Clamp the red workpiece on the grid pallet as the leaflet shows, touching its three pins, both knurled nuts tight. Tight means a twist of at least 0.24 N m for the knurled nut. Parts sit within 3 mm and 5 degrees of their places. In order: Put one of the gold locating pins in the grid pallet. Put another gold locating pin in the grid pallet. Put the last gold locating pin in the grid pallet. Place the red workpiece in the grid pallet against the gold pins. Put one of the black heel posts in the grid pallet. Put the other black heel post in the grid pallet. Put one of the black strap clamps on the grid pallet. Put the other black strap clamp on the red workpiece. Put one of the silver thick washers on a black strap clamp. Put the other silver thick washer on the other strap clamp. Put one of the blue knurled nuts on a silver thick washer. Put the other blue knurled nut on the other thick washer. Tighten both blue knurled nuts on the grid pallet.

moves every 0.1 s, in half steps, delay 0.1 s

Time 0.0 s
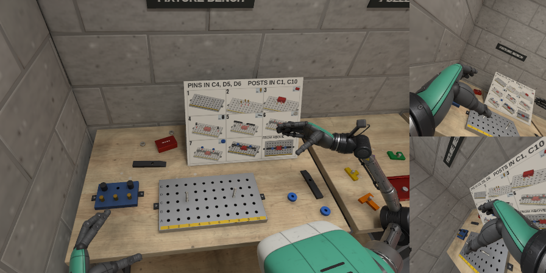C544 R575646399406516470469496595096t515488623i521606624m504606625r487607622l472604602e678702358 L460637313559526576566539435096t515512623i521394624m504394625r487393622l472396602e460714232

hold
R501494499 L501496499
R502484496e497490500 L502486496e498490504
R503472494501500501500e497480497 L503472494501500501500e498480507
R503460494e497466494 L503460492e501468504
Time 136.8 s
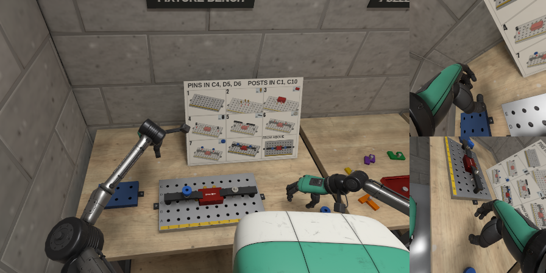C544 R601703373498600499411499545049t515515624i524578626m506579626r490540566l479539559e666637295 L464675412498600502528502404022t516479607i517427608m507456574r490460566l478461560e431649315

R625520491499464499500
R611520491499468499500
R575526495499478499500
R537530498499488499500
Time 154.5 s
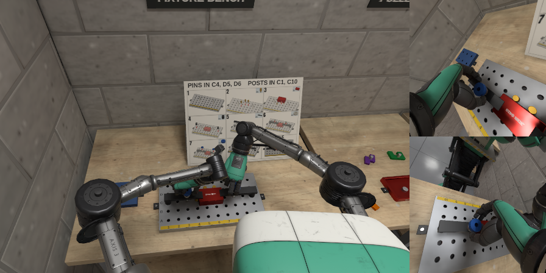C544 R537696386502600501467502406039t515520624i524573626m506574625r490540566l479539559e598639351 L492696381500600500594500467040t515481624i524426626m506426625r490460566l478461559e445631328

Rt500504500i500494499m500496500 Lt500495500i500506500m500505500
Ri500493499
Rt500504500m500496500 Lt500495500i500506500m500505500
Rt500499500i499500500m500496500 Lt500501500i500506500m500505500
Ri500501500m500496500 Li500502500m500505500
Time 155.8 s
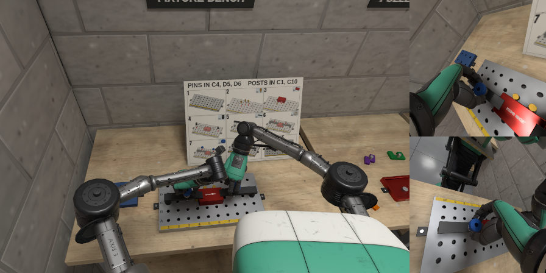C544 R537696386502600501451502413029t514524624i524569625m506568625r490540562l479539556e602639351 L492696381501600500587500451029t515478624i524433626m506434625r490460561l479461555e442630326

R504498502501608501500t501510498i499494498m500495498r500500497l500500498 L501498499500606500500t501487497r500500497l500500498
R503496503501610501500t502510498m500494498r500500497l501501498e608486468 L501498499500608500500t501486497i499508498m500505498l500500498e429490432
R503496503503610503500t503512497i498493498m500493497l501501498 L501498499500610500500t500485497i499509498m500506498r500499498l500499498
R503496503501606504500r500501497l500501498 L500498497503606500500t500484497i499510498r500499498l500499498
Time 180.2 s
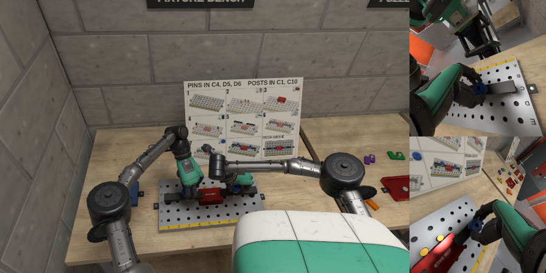C544 R538697386501600502591498542028t514524624i524567625m506566625r490543556l478542551e593631352 L493696381502600500458501591028t515476625i524432625m506432625r490458556l478458551e450638331

hold
hold
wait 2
R501498499
R503498497
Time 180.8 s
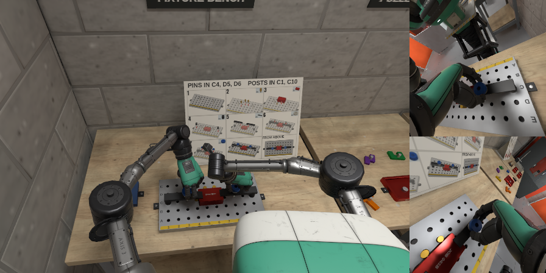C544 R538697386501600502591498542028t514524624i524567625m506567625r490543556l478542551e593630351 L493696381501600500458500591028t515476625i524432625m506432625r490458556l478458551e451638331

hold
hold
R501498499500494500500t502510498i499494499m500496499 L500498497501492501500t500489498i499505499m500504499r500499500
R501498499500480500500t500502500i500499500m500499500 L500498497500478500500t500498500i500501500m500501500r500499500
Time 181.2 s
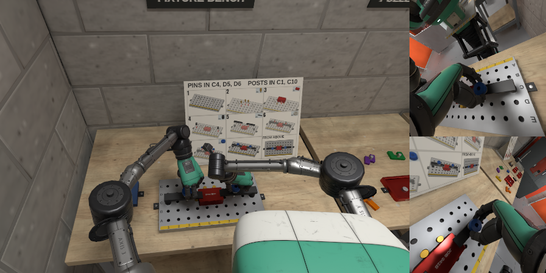C544 R538697386501600502590498543028t515524624i524567626m506566625r490543556l478542551e593630351 L493696381501600501456500590028t515476625i524432625m506432625r490458556l478458551e450638331

R501496499500446500500t500499500i500501500m500501500 L499498499500446500500t500501500i500499500m500499500r500501500e461498479
R500496500500412500500t499499500i500501500m500502500 L500498500500414500500t501501500i500498500m500498500r500501500
R500496500500396497500t499498500i500502500m500503500e575468489 L499500499501396499500t501502500i500498500m500498500e419496444
R500498497501394499500t499498500i500503500m500503500 L499500499501392499500t501502500i500498500m500497500
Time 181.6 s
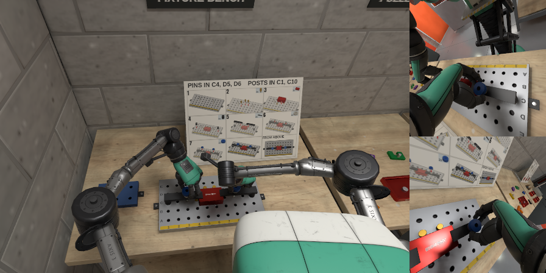C544 R538697386502600501555498584033t516521625i524569626m506568625r490543556l478542551e604625350 L493696381500600501416499555033t514478625i524430625m506430625r490458556l478458551e439637324

R500498497500394500500t499496500i500505500m500505500r500499502l500499501e591478477 L497498500501392499500t501503500i500496500m500497500
R501498499500394500500t500498500r500497503l501498505 L497498500500392497500m500497500r500500501l500501501
R501496501500394500500t500500499r500498506l500499504e586490468 L500498500500394497500t500501500r500501504
R500500500500398500500t500501500m501501500r500499504l501498504 L500498500501398499500l501502505
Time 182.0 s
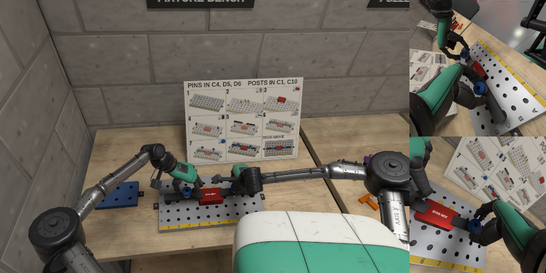C544 R538697386502600501481500598040t515519625i524574626m506573625r490540559l478540554e622622345 L493697381499600500402499481039t515481625i524427625m506427625r490459557l478459551e425635309

R500496500500408500500t500501500r500500503l501499504 L500498500503408497500i499500500r500501507l501501503e471470456
R501498501500418500500r500500502l501499504e536488480 L500496500503418497500l501501506e486478474
R500498503499424501500r500500502 L501498499501424499500r500500504e491474481
R500498503499426501500r500500502 L500500497500426500500r500500502l500501504
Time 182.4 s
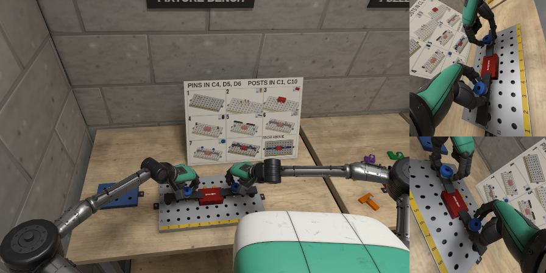C544 R538696385503600501427501569039t515520625i524574626m507573625r490540563l479539558e630620341 L493696381500600500432500427039t515481625i523426625m506427625r490460564l479460557e421630302

R500500503500428503500r500500502l500500501 L501500499500428500500r500500502l500500502
R500498506501430501500r500500502e508546503 L501498501500428500500
R500500503500426500500r500500502e504578507 L501498501500422500500
R501502501497418500500e486584514 L500498500500416500500
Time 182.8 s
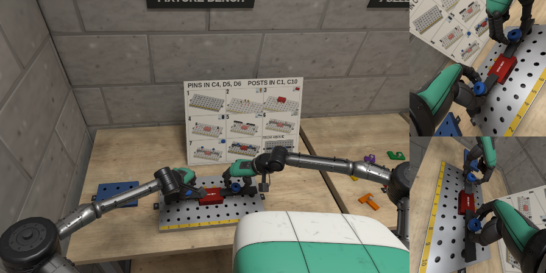C544 R537696385502600502403502522039t515520625i524574626m507573625r490540565l478539559e631629341 L493697380500600500479500402039t515481625i523427625m506427625r490460566l478460559e422628304

R503502500497410500500 L501498501500410500500l500501500
R500502500499400499500 L500500500500400500500
R499502499499396499500 L499502501499394501500
R497502497499394499500e403514535 L499502501499392501500
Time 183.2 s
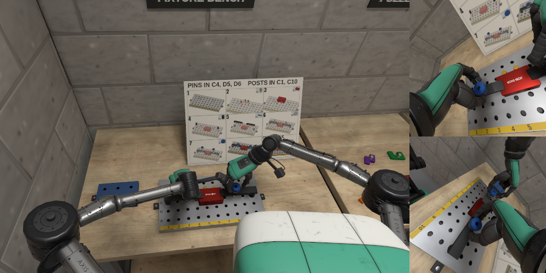C544 R538697385502600501411502454039t515520625i524574626m507574625r490540566l478539559e620640347 L493696381501600501547500412039t515481625i523427625m506427625r490460566l478461559e431629316

R497502497500392497500 L500500500499392501500
R497500497500392497500e386492523 L500500497499394501500e574516560
R497500497500420497500 L502500496496420501500
R497498500500462497500 L502500496496460501500
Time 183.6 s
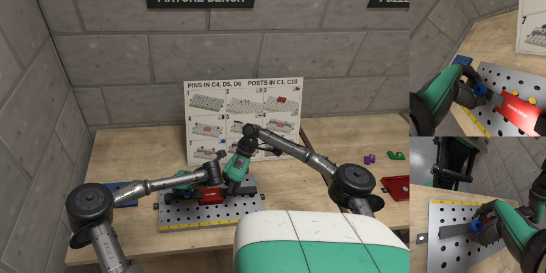C544 R537697385501600501463501407039t515520625i524574626m507574625r490540566l478539559e600640351 L492696381501600501593499463039t515481625i523427625m506427625r490460566l478461559e444632327

R500498500 L500500497
hold
hold
hold
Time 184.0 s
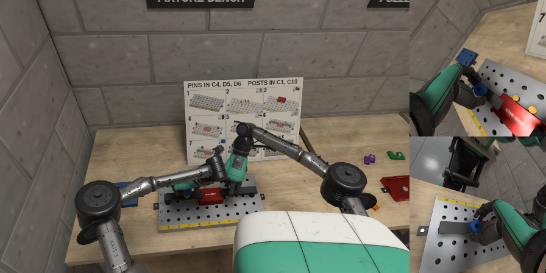C544 R537696385502600501466501406039t515520625i524574626m507574625r490540566l478539559e598640351 L492696381501600500595499467039t515481625i523427625m506427625r490460566l478461559e445633328

hold
R500500503
hold
R500500500
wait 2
Rt500504500i500495500m500496500 Lt500495500i500503500m501503500
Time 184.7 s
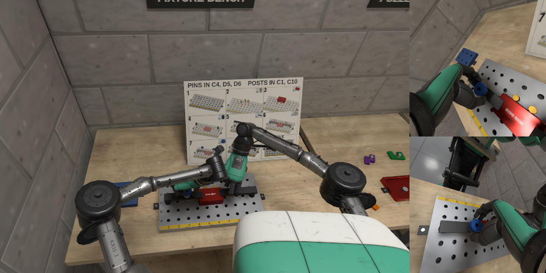C544 R537697386502600501466502406039t515520625i524574626m507574625r490540566l478539559e598640351 L492696381501600500595499467039t515481625i523427625m506427625r490460566l478461559e445633328

Rt500506500i500494500m500495500 Lt500494500i500505500m501505500
Ri500493500m500495500 Lt500494500
Rt500501500i500493500m500495500 Lt500499499i500505500m500505500
Ri500493500m500499500 Li501500500m500505500
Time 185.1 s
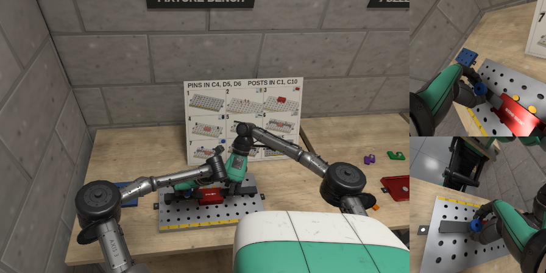C544 R537697386502600501466502406031t515523625i524568626m507569626r490540566l478539559e598640351 L493696381501600500594499467031t515477625i524431626m507431625r490460566l478461559e445633328

Rt500506499i499497499m500498499 Lt500496499i500501500m500501500
Rt501513497i499496498m500496498r500500498l500501498 Lt501490498i500503499m500502499r500500499l501499499
Rt501514497r500500497l501500497 Lt501484497i499506499m499503498r500500497l501499497
R500500500501510501500t501512497i499495498l501501497 L500498500500510500500t501489498i499504499m499503498
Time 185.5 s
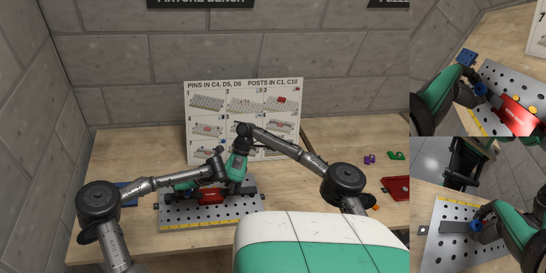C544 R537697386502600501466502406029t515524624i524567626m507569625r490540564l478539558e598640351 L493697381501600500594499467030t515476624i524431625m507432625r490460565l479461558e445633328

R500498500501548501500i499494499m499494499r500500497l501501497e554496496 L500498500500548500500t501489498i499504499r500500497
R501498501501586501500t501511498r500500497 L500498500500586500500t501489498i499505499m500504499r500500497l501500498
R501496501501604501500t501511498i499493499m499494498l500500498e607492478 L500498500503606500500t501487498m500505499l501499498e429482440
R500496503501610501500t501513498i498492498m500493498r500500497l500500498 L500498500503610500500t500486497i499506499r500500497l500500498
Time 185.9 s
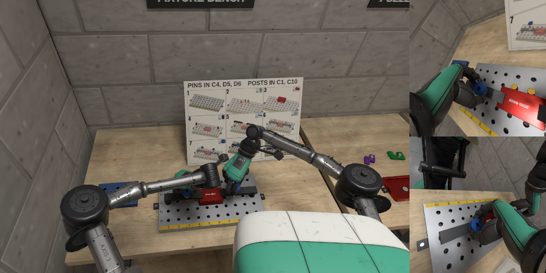C544 R537697385502600502425503434029t515525624i525568626m506569626r490540561l479540555e613639349 L493697381500600500566500425029t515476624i523431625m506432625r490460561l479460555e436630321

R501496504500610503500t502514497i498491498m500492497l500500498e597478465 L500498500500610500500t500485496i499507498m500506498r500500497l500500498
R501496504501608504500t502515496i498490497r500501497l500501498 L500498500500608500500l500500498e438498426
R501496504501598504500l500501498e560456470 L500498500501598499500r500499497l500499498
R501494504503588503500t501514496r500501498e534442478 L500498500501590499500
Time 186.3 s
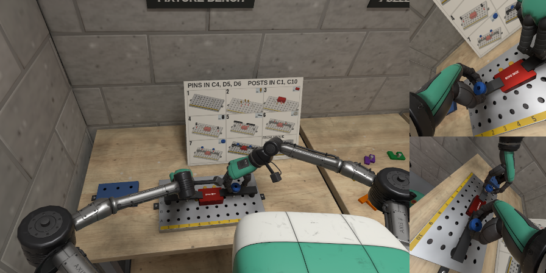C544 R537697385502600500400502504028t516525624i524568626m506569625r490541558l478541552e629633343 L493697381499600499497499400028t516475624i523431625m506432625r490460558l479460553e424630307

R500494503503582503500r500501498 L501498499501582499500
R500494503503576503500 L500498500501576499500t499486497m501507497r500499499l500499499e489490480
R501496501501570501500e502476496 L500498500501572499500
R501496501500570500500t500515497r499502499l500501499 L500498500501572499500
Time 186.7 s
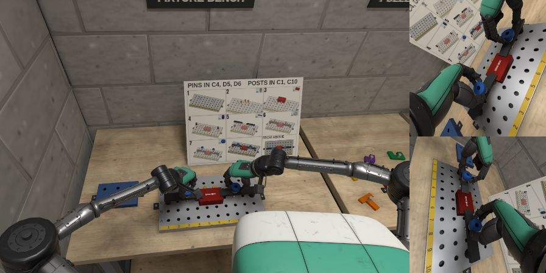C544 R537697385502600501417501556028t516525624i524567626m506568625r490542556l478541551e631624341 L493697381499600500443500418028t515474624i524431625m506432625r490459557l478458552e421628302

R501496501500576500500 L500498500501574499500t499487497r499499499
R500496500501578501500 L500498500500576500500e508530517
R500496500501586501500 L500500500500584500500e516542529
R500496500501598501500 L500500500499598499500
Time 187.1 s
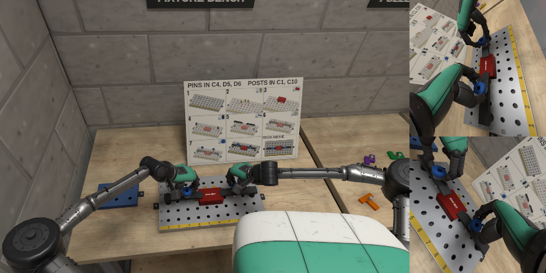C544 R537697386502600500461500592028t515525625i524567626m506568625r489543556l478542551e626624344 L493697381499600501408500460028t515474624i524431625m507431625r490458556l478458551e422633306

R500498500501606501500 L501500499499606499500
R500498500501608501500 L501500499500610500500
R500498500500596500500e420510524 L503500497499610501500
R500498497500574500500 L504498499499610501500
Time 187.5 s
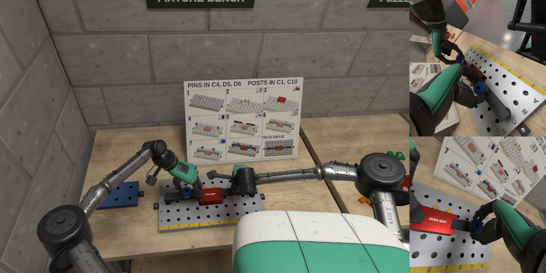C544 R537697386501600501534499594028t514524625i524566626m506568625r489543556l478542551e610627349 L493697381500600502407500537028t514475624i524431625m507431625r490458556l478458551e434639319

R500498497500546500500 L504498499499608501500e585494568
R500498497499520499500 L503498497499608501500
L503498497500582503500e566488542
L503498497499540501500
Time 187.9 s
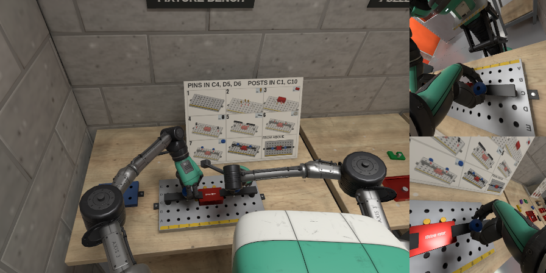C544 R537697386501600501552499585028t513524625i524567626m506568625r489543556l478542551e605628351 L493697381501600501454500589028t514475624i524431625m507432625r490458556l478458551e449638331

hold
hold
Rt503515496i498492498 Lt500486497r500499500
Rt502507499i499496499m500497499 L501498499501492501500t500493498i500503499m500503499
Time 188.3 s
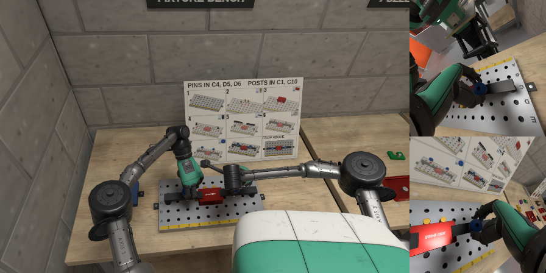C544 R537697386502600501552498585028t513525625i524567626m506568625r489543556l478542551e605628351 L493697381501600500458500591029t514475624i524432625m507432625r490458556l478458551e450637331

Rt500499500i500501500m500501500 L501498499500478500500t500501500i500499500m500499500r500501500
L501498499500446500500r500501500
R501498499500496500500t500498500i500501500m500501500 L500498500500414500500t500501500i499498500m500498500e434502458
R501498499500472500500t500498500i500501500m500502500 L499500499500396500500t501502500i500498500m500498500
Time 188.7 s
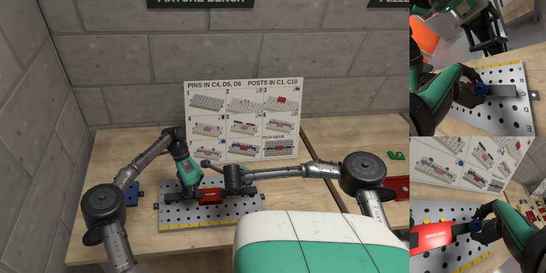C544 R537697386501600501551499586032t514523625i525569626m506570626r489543556l478542551e605628351 L493697381500600501429499570032t513478625i524430625m507431625r490458556l478458551e443638327

R500498500500444500500t500497500i500503500m500503500e545484490 L497498497500392497500t501503500i500496500m500496500e417494430
R500498500501418499500t500496500i500505500m500505500r500499502l500499501 L497498497500392497500m500497500
R501496499501402499500t501497500m500502500r500498506l501497503 L499498499501392499500i500499500r500501502l500501502
R504498499500398500500t501499500i499502500r500498504l500498505e586494468 L500500500501394499500m500499500r500501504l501502503e444480432
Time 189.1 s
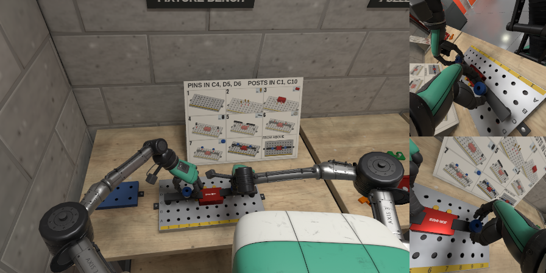C544 R537697386503600501500499600040t514519625i524573626m506574626r490542558l478541552e618625347 L493697381499600500400499500038t514480625i524427625m507427625r490459557l478458552e428636313

R504498502500398500500r500498507l501497505 L500498500503398497500t501500500i500500501l501502506
R501498501500406500500l501499506e559496472 L500496500502408496500i500499500r500501506
R500498500499416501500r500499505l501500504e537482478 L501496499500418497500l500500503
R499498501499424501500 L501498499501426499500r500500504l500500502
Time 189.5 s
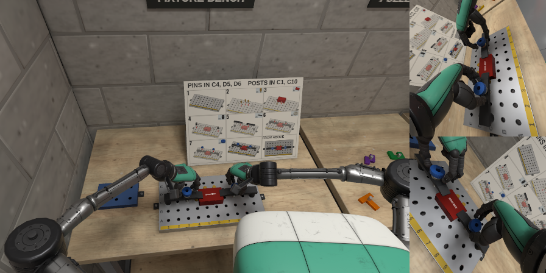C544 R537697385503600501437501578039t514519625i524574626m506574626r490540565l479539559e629623342 L493696381500600500422500437039t515481625i524426625m507427625r490460563l479461557e421631303

R500498503501428501500 L500500500501442499500r500500502l500500502
R501498504501430501500 L500498500500456500500r500500502
R501498504499428501500e506544503 L500500500500466500500
R500498503499424501500e501576507 L501500499500480500500
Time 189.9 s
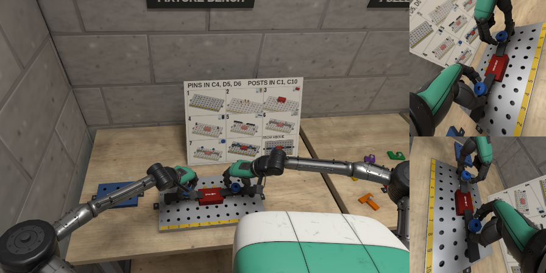C544 R537697386502600501407502536039t514519625i524574626m506574626r490540566l479539559e631626341 L493696381500600501449501414039t515480625i524426625m507427625r490460566l478461559e420629302

R503502500499418499500e484582512
R503504500499410499500
R499500499499400499500
R497502497499394499500
